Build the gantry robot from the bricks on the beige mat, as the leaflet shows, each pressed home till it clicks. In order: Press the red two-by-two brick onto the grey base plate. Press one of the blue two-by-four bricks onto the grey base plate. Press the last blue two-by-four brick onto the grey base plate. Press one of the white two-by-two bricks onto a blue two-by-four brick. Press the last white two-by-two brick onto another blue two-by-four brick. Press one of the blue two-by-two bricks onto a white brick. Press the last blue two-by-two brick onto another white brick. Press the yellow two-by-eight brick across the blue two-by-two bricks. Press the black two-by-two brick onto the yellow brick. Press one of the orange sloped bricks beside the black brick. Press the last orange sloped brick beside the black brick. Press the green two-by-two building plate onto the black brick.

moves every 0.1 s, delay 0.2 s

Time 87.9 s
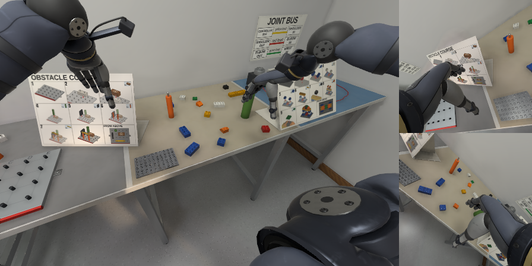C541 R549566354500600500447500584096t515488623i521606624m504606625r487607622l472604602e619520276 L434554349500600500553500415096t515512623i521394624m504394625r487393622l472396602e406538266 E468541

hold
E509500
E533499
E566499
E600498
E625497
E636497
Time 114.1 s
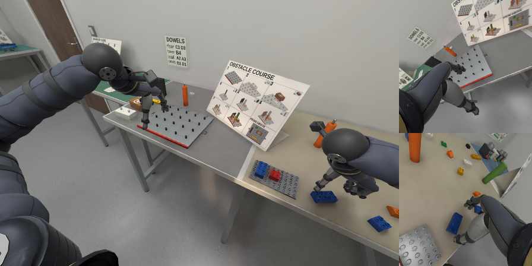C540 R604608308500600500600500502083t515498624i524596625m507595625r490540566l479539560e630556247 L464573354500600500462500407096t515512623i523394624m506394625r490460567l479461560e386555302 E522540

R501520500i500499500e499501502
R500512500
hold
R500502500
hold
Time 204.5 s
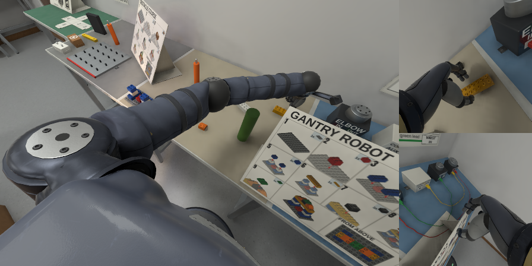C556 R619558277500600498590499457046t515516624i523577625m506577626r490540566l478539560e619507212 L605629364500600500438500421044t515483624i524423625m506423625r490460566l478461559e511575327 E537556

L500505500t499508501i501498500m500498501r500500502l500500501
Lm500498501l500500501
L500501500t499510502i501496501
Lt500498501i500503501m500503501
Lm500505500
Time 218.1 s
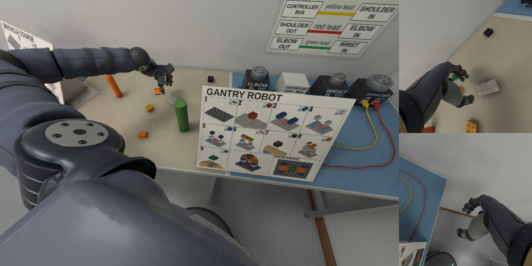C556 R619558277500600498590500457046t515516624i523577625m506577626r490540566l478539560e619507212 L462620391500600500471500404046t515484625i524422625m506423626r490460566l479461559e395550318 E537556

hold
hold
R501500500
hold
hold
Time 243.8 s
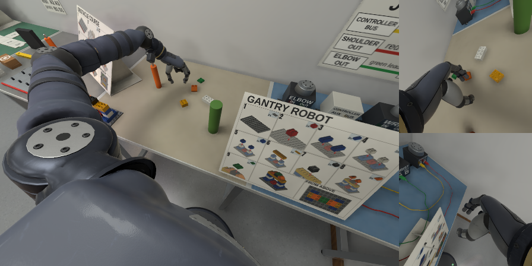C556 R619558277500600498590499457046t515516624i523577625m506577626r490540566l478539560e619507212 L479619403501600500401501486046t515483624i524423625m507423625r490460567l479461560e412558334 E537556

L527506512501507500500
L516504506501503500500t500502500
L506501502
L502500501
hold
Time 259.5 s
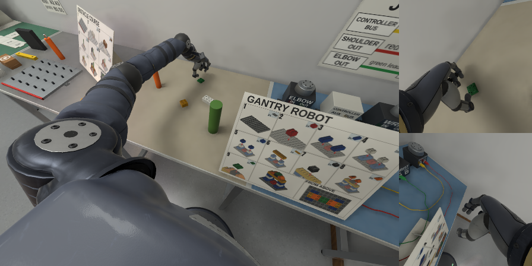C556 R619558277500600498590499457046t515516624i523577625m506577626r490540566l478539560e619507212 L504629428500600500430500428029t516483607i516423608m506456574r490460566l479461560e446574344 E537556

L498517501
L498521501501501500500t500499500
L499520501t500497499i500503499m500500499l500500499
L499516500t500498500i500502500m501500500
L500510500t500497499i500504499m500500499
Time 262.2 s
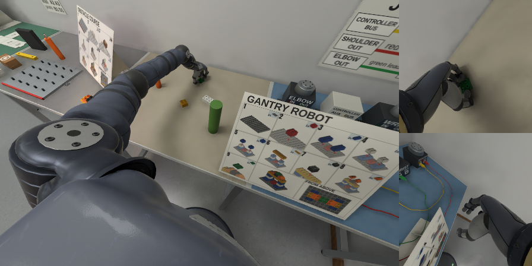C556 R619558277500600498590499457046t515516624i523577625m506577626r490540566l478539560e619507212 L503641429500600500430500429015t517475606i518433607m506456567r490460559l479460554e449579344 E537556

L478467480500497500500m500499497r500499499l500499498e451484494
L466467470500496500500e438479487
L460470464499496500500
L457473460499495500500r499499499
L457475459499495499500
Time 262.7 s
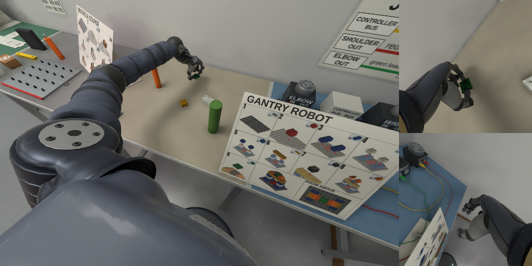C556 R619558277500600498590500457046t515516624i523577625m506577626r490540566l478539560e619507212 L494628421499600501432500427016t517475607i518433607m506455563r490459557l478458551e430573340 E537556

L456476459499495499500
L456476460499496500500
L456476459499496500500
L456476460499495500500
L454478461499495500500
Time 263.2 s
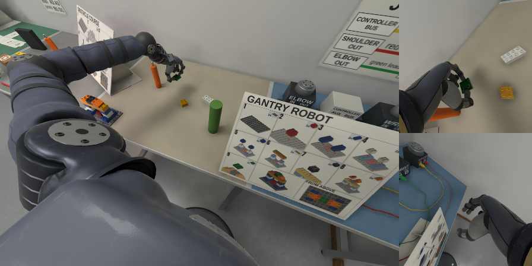C556 R619558277500600498590500457046t515516624i523577625m506577626r490540566l478539560e619507212 L471615400500600501439500421016t517475607i518433607m506455563r490458556l478458551e401556324 E537556

L452480462499496500500e475457450
L448484466499496500500e481463450
L445488470499495499500e485470449
L441494476499495499500
L439499480499495500500
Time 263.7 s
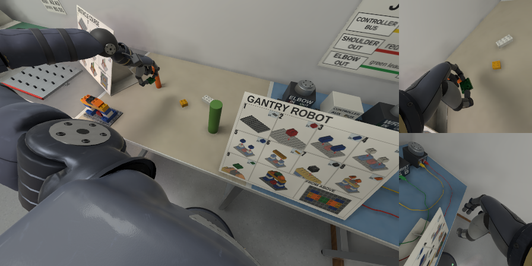C556 R619558277500600498590500457046t515516624i523577625m506577626r490540566l478539560e619507212 L446604380499600501446500416016t517475607i518433607m506455563r490458556l478458551e386533300 E537556

L438503485500495500500
L438506487500495500500
L438507489499496500500
L440507489499496501500
L447506490500496501500
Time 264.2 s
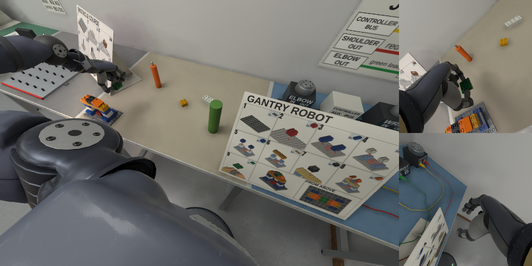C556 R619558277500600498590500457046t515516624i523577625m506577626r490540566l478539560e619507212 L415604370500600501454501411016t517475607i518433607m506455563r490458556l478458551e381528278 E537556

L457505492500497500500
L471503495499498500500
L483502497
L492501499
L497500499500500501500
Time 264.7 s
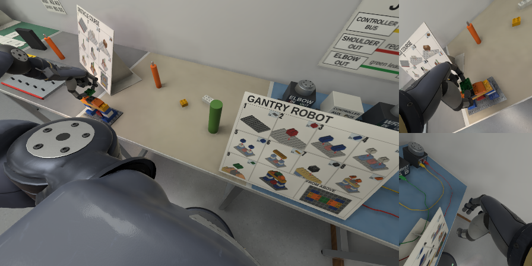C556 R619558277500600498590500457046t515516624i523577625m506577626r490540566l478539560e619507212 L389607365501600500459500409016t517475607i518433607m506455563r490458556l478458551e379535269 E537556

hold
hold
hold
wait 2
L500503501500500499500
L499506502499501498500
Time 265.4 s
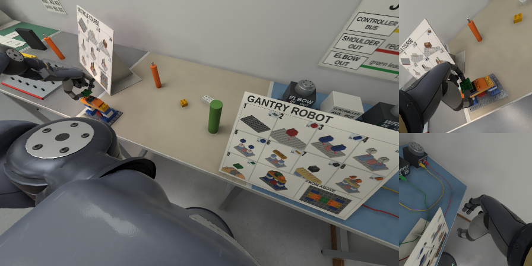C556 R619558277500600498590499457046t515516624i523577625m506577626r490540566l478539560e619507212 L387607364500600499460499409016t517475607i518433607m506455563r490458556l478458551e378536268 E537556

L498510503498502497500
L498513503498502497500
L498512502498501498500
L499508501
L500506500
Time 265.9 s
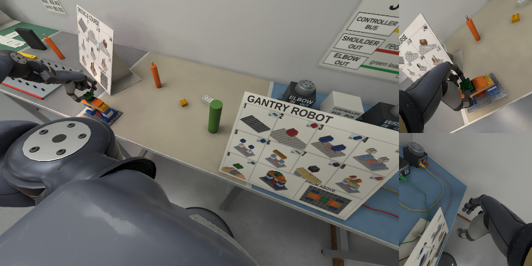C556 R619558277500600498590499457046t515516624i523577625m506577626r490540566l478539560e619507212 L386612365504600497458499409016t517475607i518433607m506455563r490458556l478458551e378540271 E537556

L500505500
L500504500
L500505500
L500507500
L500508500
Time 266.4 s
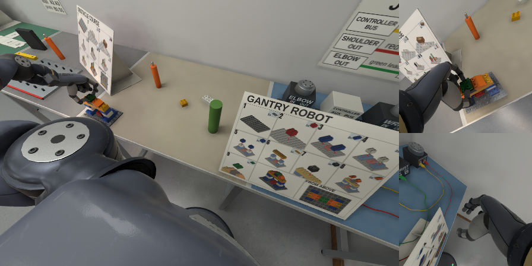C556 R619558277500600498590500457046t515516624i523577625m506577626r490540566l478539560e619507212 L386614366504600497458499409016t517475606i518433607m506455563r490458556l478458551e378541273 E537556

hold
Li500509498r500499499
hold
hold
L499500500
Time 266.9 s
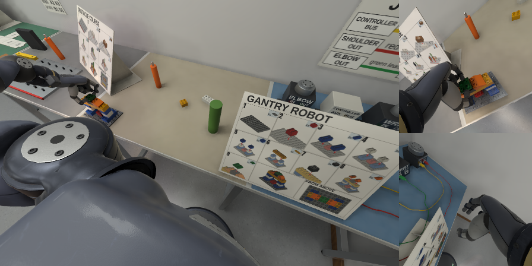C556 R619558277500600498590500457046t515516624i523577625m506577626r490540566l478539560e619507213 L386615366504600497458499409015t517474606i517433606m506455563r490457556l478458551e378542273 E537556

L499498500
L499499500
L499500499
L499502499
L500504499
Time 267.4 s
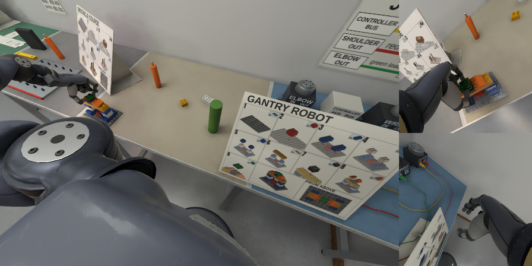C556 R619558277500600498590499457046t515516624i523577625m506577626r490540566l478539560e619507212 L386614365504600496457498410015t517474606i517433608m506455563r490457556l478458551e378541272 E537556

L500506500
L500507500
L500508500499500500500
L500508500
L500508500
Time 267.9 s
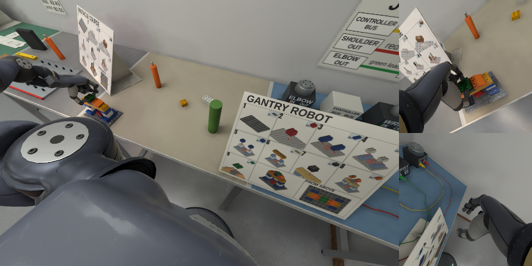C556 R619558277500600498590500457046t515516624i523577625m506577626r490540566l478539560e619507213 L386615366504600497458499409015t517474605i517433607m506455563r490457556l478458551e377542273 E537556

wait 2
L500502500499501500500
L500497499
L500498499499501500500
Li502511496
L500502499
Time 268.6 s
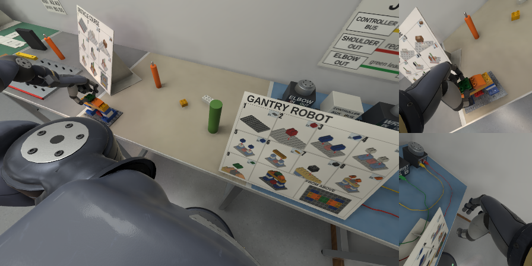C556 R619558277500600498590500457046t515516624i523577625m506577626r490540566l478539560e619507212 L386615365504600496457498410015t517474606i517433607m506455563r490457556l478458551e378542272 E537556

L500504499
L500505500
L500507500
L500508500
L500509500
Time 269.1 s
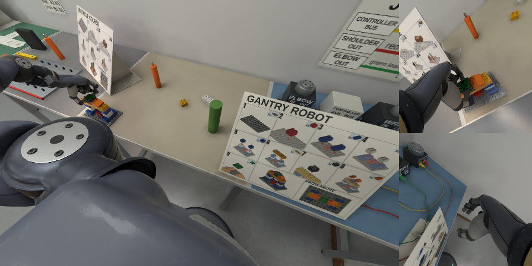C556 R619558277500600498590500457046t515516624i523577625m506577626r490540566l478539560e619507212 L386615365504600496457498410015t517474606i517433607m506455563r490457556l478458551e378542273 E537556

hold
hold
L500505500t500495499i501507499
L500502501t500498500i500503500
L500501501t500501500i500499500
Lt500503500i500498500
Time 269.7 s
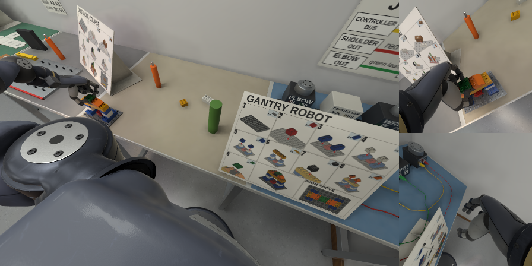C556 R619558277500600498590500457046t515516624i523577625m506577626r490540566l478539560e619507213 L386616366504600496457499410015t517474605i518433606m506455563r490457556l478458551e377542273 E537556

Lt499503500i500498500
Li500499500
hold
L501499500
L501495500501500501500
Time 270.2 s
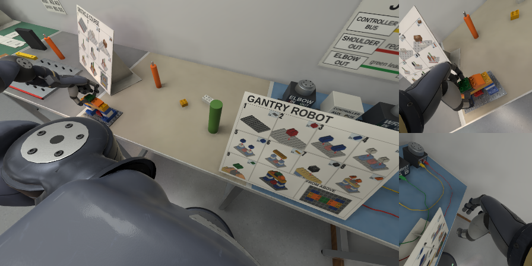C556 R619558277500600498590499457046t515516624i523577625m506577626r490540566l478539560e619507212 L386616365504600495457498410019t517477606i517430606m506455563r490457556l478458551e378542273 E537556

L501491500502500503500
L500488500503499503500t500500499
L500489500503499503500i500499500m500500501r500501501l500500501
L499493500t500501500m500501505r500502504l500502504
Lt500501501i499498501m500501506l500501503
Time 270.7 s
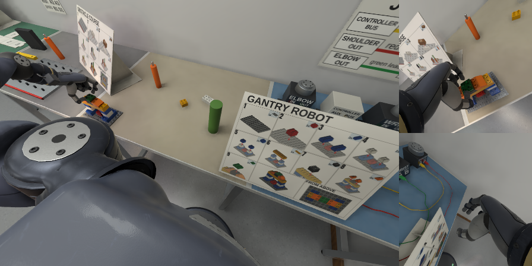C556 R619558277500600498590499457046t515516624i523577625m506577626r490540566l478539560e619507212 L386612366501600499458499409019t517477605i517430606m506455563r490457556l478458551e378540271 E537556

L500500500m500500506r500501507l501502505
Lt500497501i500503501m500500507r500501507l501501506
Lt500495501i500504501
Li501505500
Li501505500
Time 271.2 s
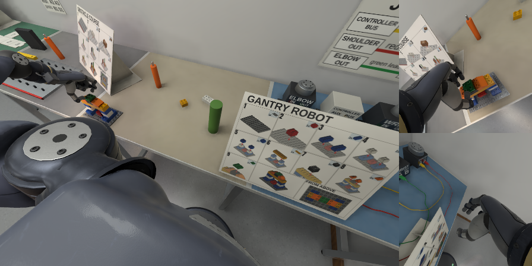C556 R619558277500600498590499457046t515516624i523577625m506577626r490540566l478539560e619507212 L386611366500600500458499409019t517477606i517430608m506456572r490460564l479461558e378539270 E537556

Lt501498500i501505500m500500501
hold
Lt501497500i500502500
Lt500497500
Lt500501499i500501499
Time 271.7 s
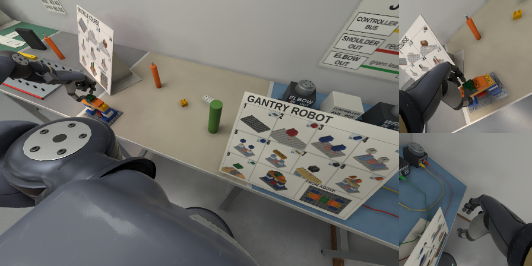C556 R619558277500600498590499457046t515516624i523577625m506577626r490540566l478539560e619507212 L386611366500600500458499409010t518472607i518437608m506456574r490460566l479461560e378539270 E537556

Lt500498498i501504498m500500498r500500499l500500499
L500501500t500500499i500501499m500500499r500500501l501500500
L500504500t500496499i500503499m500500499r500500499l500500499
L500508500t500499501i499498501m500500501r500500501l500500501
L500508500
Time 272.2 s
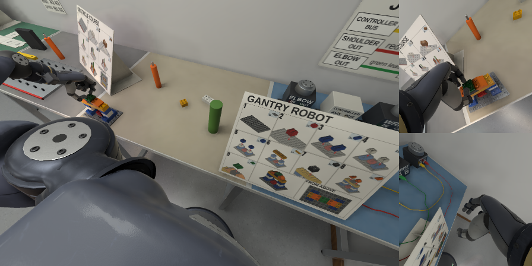C556 R619558277500600498590499457046t515516624i523577625m506577626r490540566l478539560e619507212 L386611366500600500458499409007t518469605i518439607m506456573r490460566l479461559e378539270 E537556

L499509499i499497502
L499511500t499502502
L499513500i499496503
L499513500i499496504
Lt499503503
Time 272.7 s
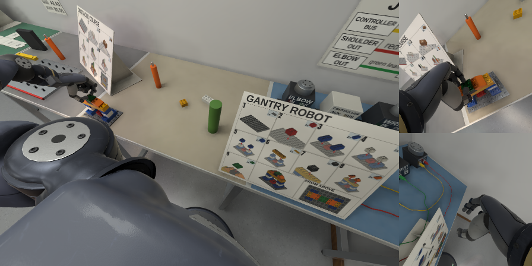C556 R619558277500600498590500457046t515516624i523577625m506577626r490540566l478539560e618507213 L386613366500600501458501409004t518467605i518439605m506456574r490460566l478461560e377540271 E537556

Li499495505
Lt499504504i499495506
L500510500t499510506i498489506
L500500500t498512504i497486506
L501487500
L503471497t498516501i498489499
L506458489t498514505i499488505
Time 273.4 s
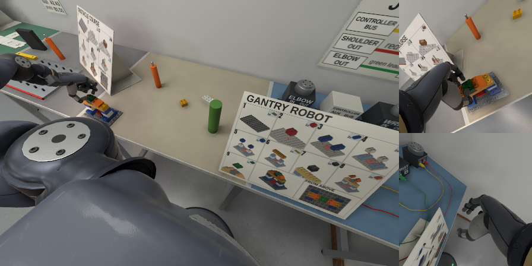C556 R619558277500600498590500457046t515516624i523577625m506577626r490540566l478539560e619507212 L386612366500600500458500409018t517475608i516429611m506456574r490460566l478461560e378540271 E537556

L509451480t499514512i499483515
L511450476t499519515i500478514
L511457478t499521509i501481505e507478475
L509466482t503517503
L506477488t501508499
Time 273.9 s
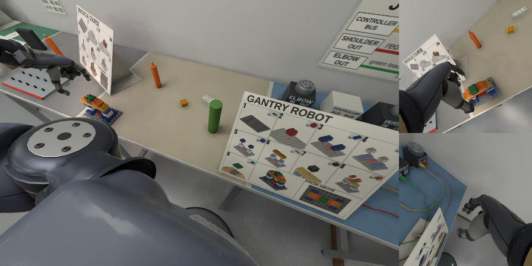C556 R619558277500600498590500457046t515516624i523577625m506578626r490540566l478539560e619507213 L390589358499600500458500409056t515500623i515401625m506456574r490460566l478461560e379531261 E537556

L504486492t500503499
L502494496
hold
hold
L500500501
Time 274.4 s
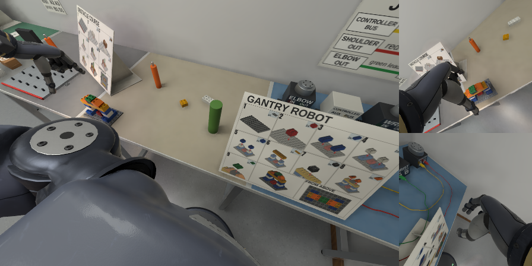C556 R619558277500600498590499457046t515516624i523577625m506577626r490540566l478539560e619507212 L393581353499600500458499409070t515512623i515399625m506456574r490460566l478461560e382526254 E537556

hold
hold
hold
hold
hold
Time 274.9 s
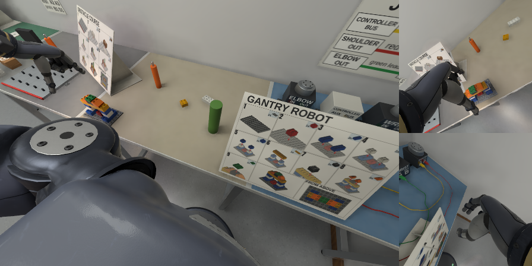C556 R619558277500600498590499457046t515516624i523577625m506577626r490540566l478539560e619507212 L393581353500600500458499409070t515512623i515399625m506456574r490460566l478461560e382526254 E537556

hold
hold
hold
hold
hold
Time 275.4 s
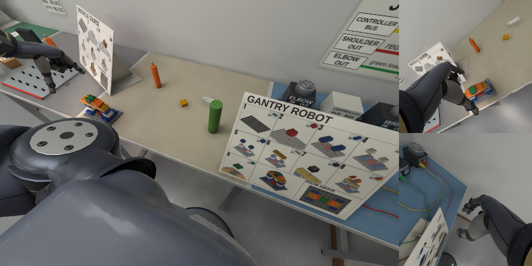C556 R619558277500600498590499457046t515516624i523577625m506577626r490540566l478539560e619507212 L393581353500600500458499409070t515512623i515399625m506456574r490460566l478461560e382526254 E537556

done
